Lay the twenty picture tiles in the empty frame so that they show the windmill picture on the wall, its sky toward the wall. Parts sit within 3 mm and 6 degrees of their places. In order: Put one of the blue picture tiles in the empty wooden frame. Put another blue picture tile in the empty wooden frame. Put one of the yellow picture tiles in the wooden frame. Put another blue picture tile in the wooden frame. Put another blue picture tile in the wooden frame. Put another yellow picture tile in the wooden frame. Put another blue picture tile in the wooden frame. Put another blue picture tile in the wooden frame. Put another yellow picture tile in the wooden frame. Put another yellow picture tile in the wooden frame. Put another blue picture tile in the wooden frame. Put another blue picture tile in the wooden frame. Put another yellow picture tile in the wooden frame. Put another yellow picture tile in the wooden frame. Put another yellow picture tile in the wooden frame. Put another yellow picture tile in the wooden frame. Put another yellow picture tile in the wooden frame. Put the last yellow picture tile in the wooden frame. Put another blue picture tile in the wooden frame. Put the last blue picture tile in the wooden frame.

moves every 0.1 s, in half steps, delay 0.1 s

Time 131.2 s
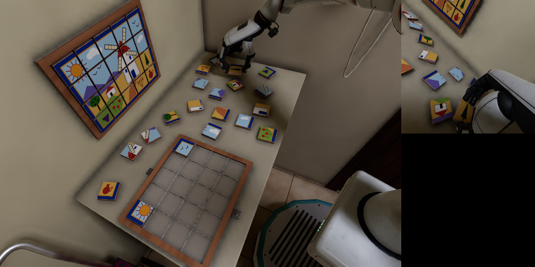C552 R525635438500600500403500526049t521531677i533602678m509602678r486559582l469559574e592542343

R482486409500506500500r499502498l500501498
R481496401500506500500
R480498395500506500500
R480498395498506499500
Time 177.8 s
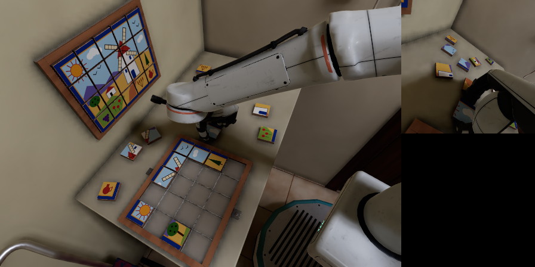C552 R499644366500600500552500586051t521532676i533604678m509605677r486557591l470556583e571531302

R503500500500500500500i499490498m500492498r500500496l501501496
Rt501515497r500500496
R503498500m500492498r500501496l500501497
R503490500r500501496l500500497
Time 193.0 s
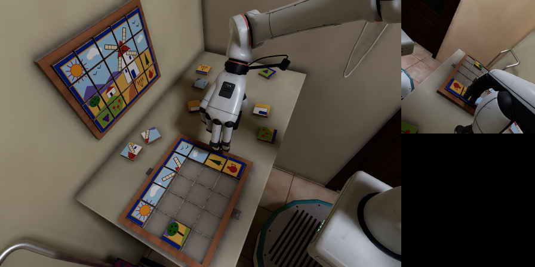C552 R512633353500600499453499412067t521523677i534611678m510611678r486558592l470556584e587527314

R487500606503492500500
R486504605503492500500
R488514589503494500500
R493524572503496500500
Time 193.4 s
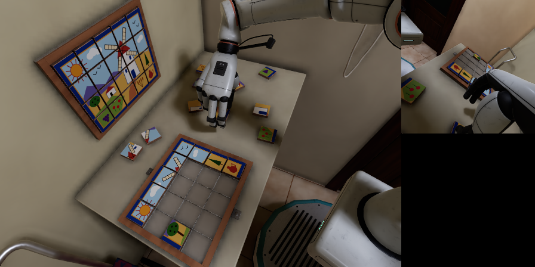C552 R509634376500600499458499409067t521523677i534611678m510611678r486558593l470556584e579537329

R497522547
R498516527503498500500
R500508513
R500502503
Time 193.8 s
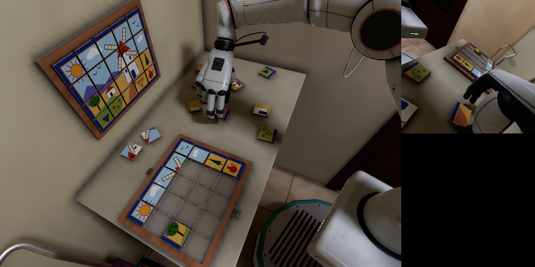C552 R508638386500600499460499408067t521523677i534611678m510611678r486557593l470556584e575546338

hold
hold
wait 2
R500498497
hold
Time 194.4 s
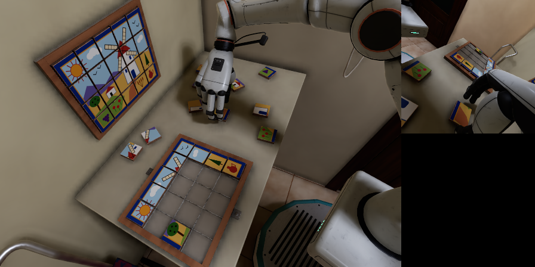C552 R508638386500600500460500408067t521523677i534611678m510611678r486557593l470556584e575546338

hold
hold
R503514500500498500500
R504528498500496500500t500503500i500497500m499496500
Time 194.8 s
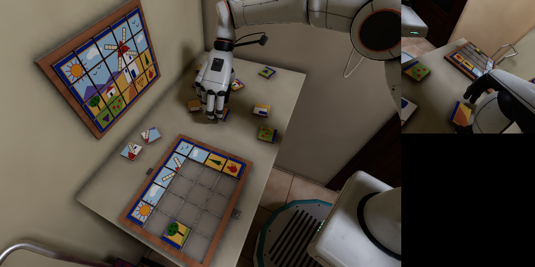C552 R508638386500600500460500408067t521523677i534611678m510611678r486558593l470556584e574546338

R503528497t500509500i500491500m499491500
R501518498t500501500i500499500m500499500
R503508500t501506499i500497499m500497499r500500499l500500499
R503502500t501512498i499495499m500494498r500500496l500500496
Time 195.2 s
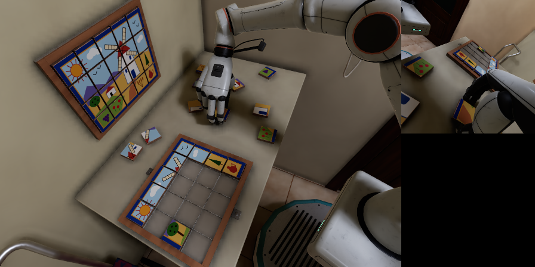C552 R508644386500600500462500408055t521528677i534605678m509604678r486557593l470556584e573547339

Rt501519497i499490499m500490498l501501496
Rr500500496l501501496
Rt501516497i499491499m500492498r500500496l501501497
Rm500491498r500501496l501501497
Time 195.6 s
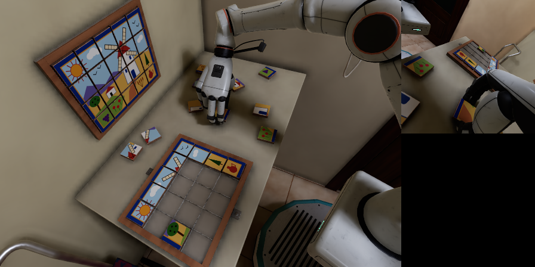C552 R508644385500600500461500408050t521532676i533603678m509603678r486557589l470557580e573548339

R502500501r500501496l500501497
R502492501r500501496l500501497
R503482500
R501470498r499501496l500501497
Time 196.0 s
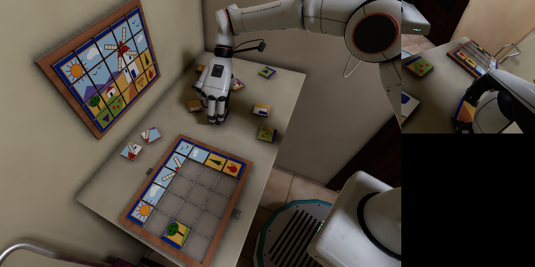C552 R508644386501600500462500408049t522532676i533603678m509602678r486558584l470558576e573548339

R501464496
R500466484
R500470469r500502498l500501499
R498476446500502500500
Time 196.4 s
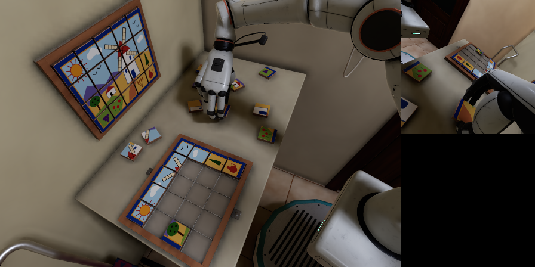C552 R508637384500600500462500408049t522532676i533603678m509602678r486559581l469559573e575545337

R496480424
R495488402500502500500
R494494394499504502500
R495496390497504500500
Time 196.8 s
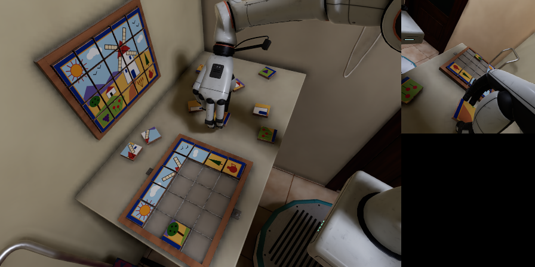C552 R507633369500600501460501408049t522532676i533602678m509602678r486561579l469560573e578536327

R495496390497504500500
R494498388499504502500
R495498390499504502500
R497496391499504502500
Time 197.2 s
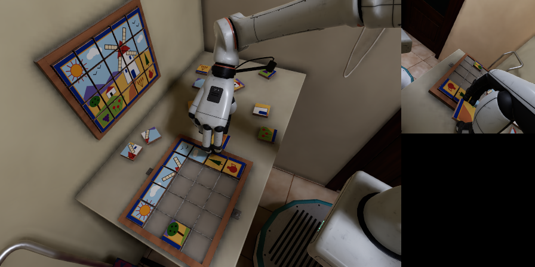C552 R504633344500600501457501410049t522532676i533603678m509602678r486561579l469560573e583528313

R495496390497504500500
R494496388497504500500
R494498394499504502500
R497504404
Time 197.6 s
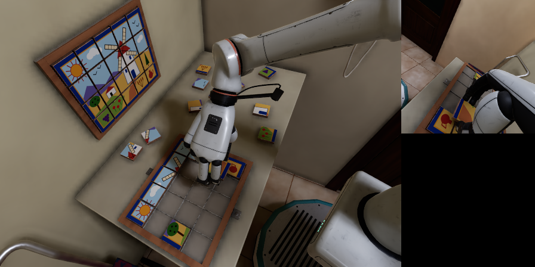C552 R502633320501600501455501411049t522532676i533602678m509602678r486561579l469560573e589523302

R497508419497502503500
R498508446
R500506469496502502500
R500502487
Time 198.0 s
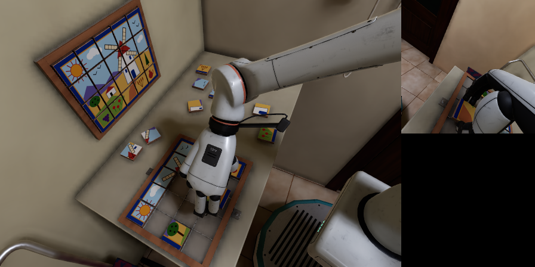C552 R501635303501600501453501412049t522532676i533602678m509602678r486561579l469560573e593521296

hold
hold
hold
hold
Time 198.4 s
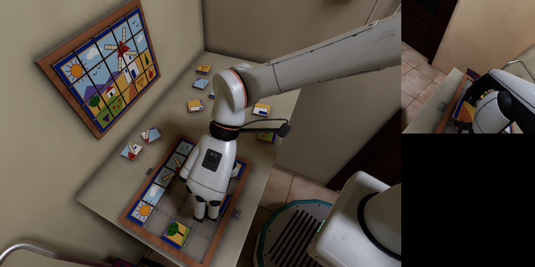C552 R501636301500600500452500412049t522532676i533602678m509602678r486561579l469560573e594521296

hold
R503500503
hold
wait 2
R503512500500496500500
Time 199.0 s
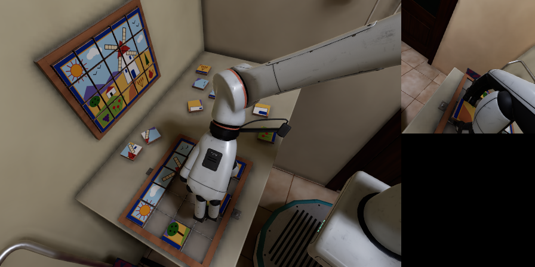C552 R501636301500600499452499412049t522532676i533602678m509602678r486561579l469560573e593521296

R503524500500494497500t500512498i500494499m499494498
R500524500t500504500i500498500m500498500
R500514500t500499500i500501500m500501500
R503506500t500499500i500502500
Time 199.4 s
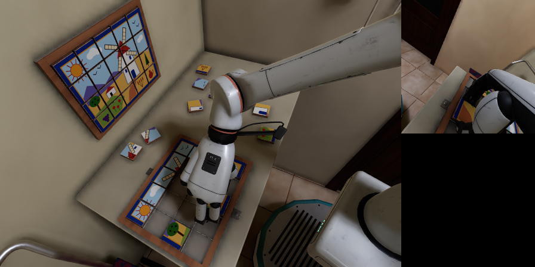C552 R501640301502600499455500411050t521531677i533603678m509602678r486561579l469560573e590522297

Rt500499500i500502500m500502500
Rt500498500i500503500m500502500
Rt500497500m500503500
Ri500501500m500502500r500499502l500499502
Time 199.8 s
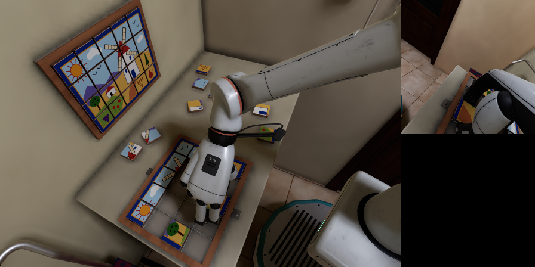C552 R501641301501600499455500411054t521529677i533605678m509604678r486561579l469560573e590523297

Rr500496504l500500504
R502496501t500498500i500502500m500502500r500497508l501498505
R502478501t500496500i500504500m500504500r500499506l502497508
R500462503t500496500r500500504l502496505
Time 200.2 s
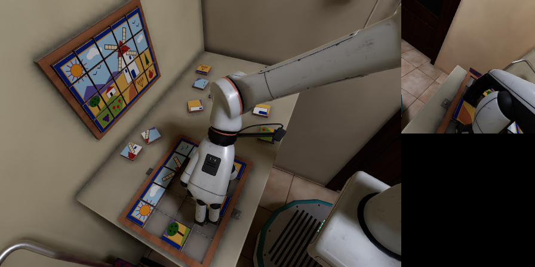C552 R501641301501600499455500411058t521527677i533606678m509607678r486558583l468559575e590523297

R493464512500502503500r500500503l500499503
R480476525502506504500r500500503l500500503
R463486542503510505500r500500503l500500503
R450492557504514508500r500500503
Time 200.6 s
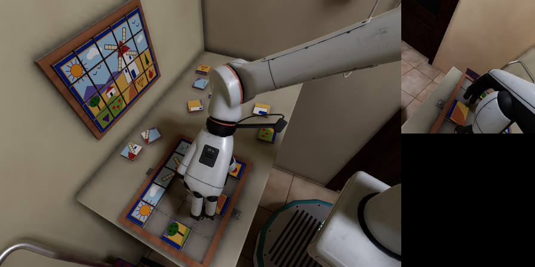C552 R499634304500600500453500412066t521523677i533610678m509611678r486557589l469556582e592522297

R440496570504518511500r500500503
R432498576505520512500
R432498576507520514500
R432498576508520515500
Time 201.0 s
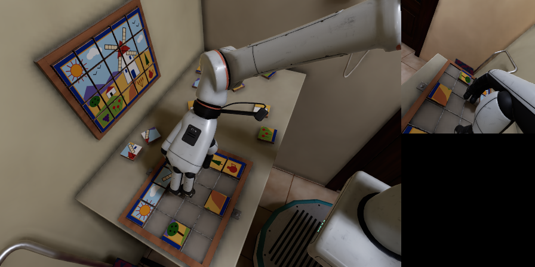C552 R485633319494600503442499418066t521523677i533610678m509611678r486557593l469556584e585525302

R431498578508520515500
R431500578508520515500
R431498578508520515500
R431498578510520513500
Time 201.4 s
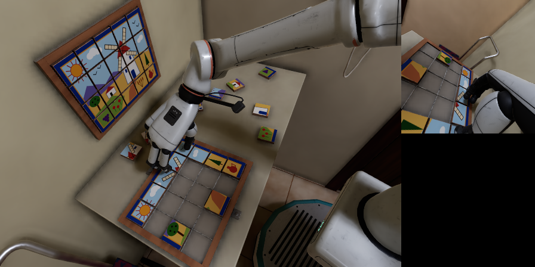C552 R472633334487599509432498427066t521523677i533610678m509611678r486557593l469556584e578529308

R429498576510520513500
R432500573510520513500
R439508564511518512500
R452518551510514510500
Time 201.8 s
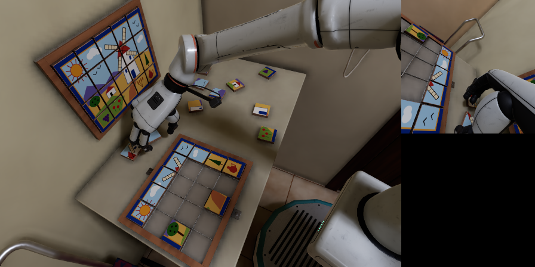C552 R454634354481597518421496439066t521523677i533610678m509611678r486557593l469556584e570535314

R468520536508510509500
R482514522505506507500
R492504506
hold
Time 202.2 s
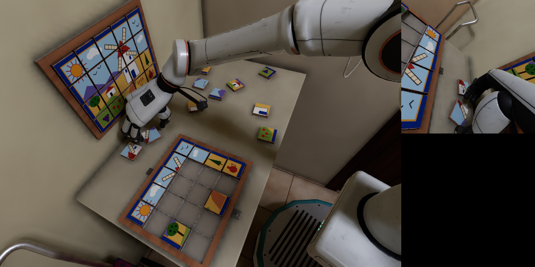C552 R446638363479595524417495445066t521523677i533610678m509611678r486557593l469556584e565539318

R501498498502500501500
hold
R503500500
R503514500
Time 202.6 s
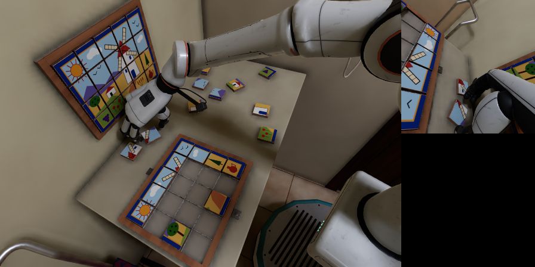C552 R446638363478595524416495445066t521523677i533610678m509611678r486557593l469556584e565539318

R504528498502498501500t500503500i500497500m500497500
R504530498t500505500i500495500m500495500
R503518500t500505500i500495500m500495500
R503506500t500505500i500495500m500495500
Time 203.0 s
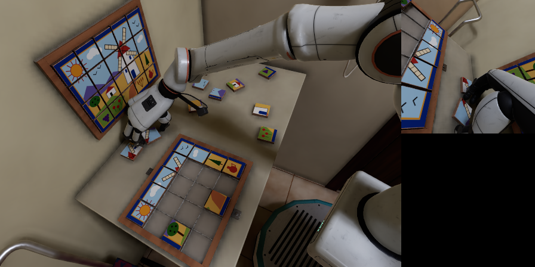C552 R446643363478594525417495445061t521525677i533608678m509608678r486557593l469556584e564540318

Rm500496500
Rt501500500i500499500m500499500
Rt501507499i500495499m500496499r500500499l501500499
Rt502514498i500492499m500493498r500500496l501501496
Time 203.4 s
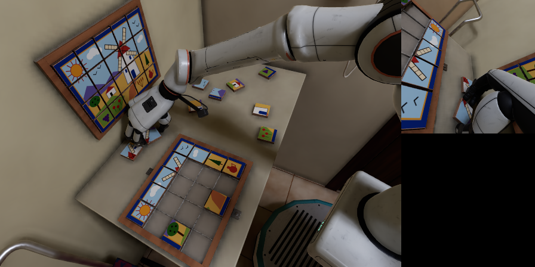C552 R446643363477594525417495445054t520528677i533605678m509603678r486557593l469556584e564540318

Rt502518497i499490499m500492498
R512504495t502511498m500496499r500500496l501501496
R526504488t501506499i500494499m500497499r500500496l501501497
R542504480t501503500i501495499m500498500r500500496l501501497
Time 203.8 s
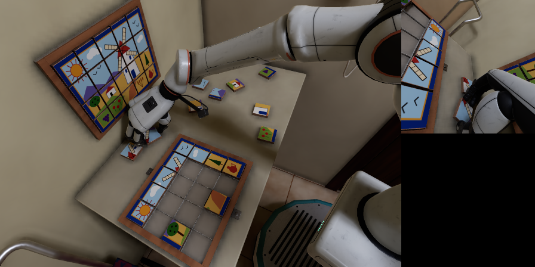C552 R446643363477594525417494445047t521533676i533603678m509600677r486557589l470557580e564540318

R550504477t501502500i500497500m500499500l500500498
R545502480t501501500i500499500m499500500r500500501l500500501
R533502486498498496500t501501500i499501500m500501500r500500503
R515502494490498490500t501500500i500501500m500502500l500500502
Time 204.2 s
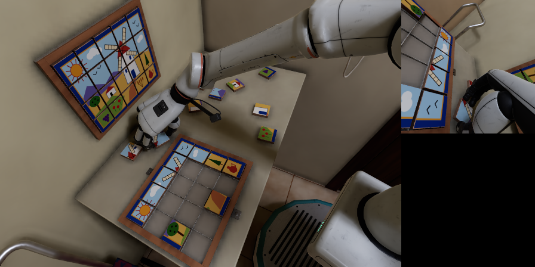C552 R455643358476594525417494445048t520532676i533604678m509599677r486557586l470557578e570535315

R503502500481498482500t500499500i500502500m500503500
R499502504478500477500t501498500i500503500m500503500
R498504506478500477500t501494500i500506500m500507500r500500501l501499501
R498504506479500478500t501493500m500508500r500500503l500499502
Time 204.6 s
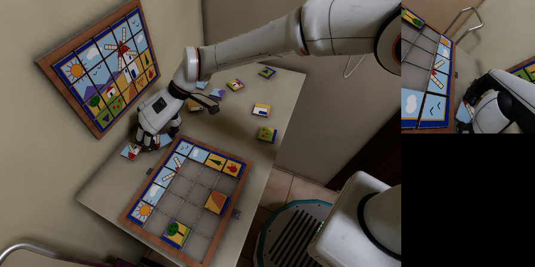C552 R456643357484597516417496444051t520531676i533605678m509602677r486557589l470557580e567538318

R499504504480500481500t501502500i501498500m500502501r500500505l500498505
R500504503487500487500i501496500m500501501
R504504501i501490500m500501500
Rt500504500i500495500m500502500
